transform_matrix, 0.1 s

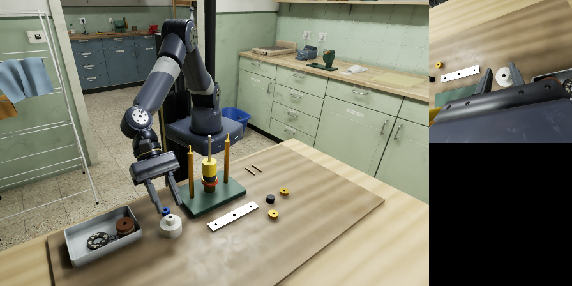R 442 -520 922, 69 -15 -71, -21 -98 0, 38. Base. Camera 849 -804 1360, -59 65 -48, 73 68 1
matrix: 0.692 -0.210 0.691 0.442 -0.150 -0.978 -0.147 -0.520 0.707 -0.002 -0.708 0.922; gripper: 0.038
base: 0.000 0.000 0.000

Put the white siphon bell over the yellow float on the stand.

matrix: 0.692 -0.210 0.691 0.442 -0.150 -0.978 -0.147 -0.520 0.707 -0.002 -0.708 0.917
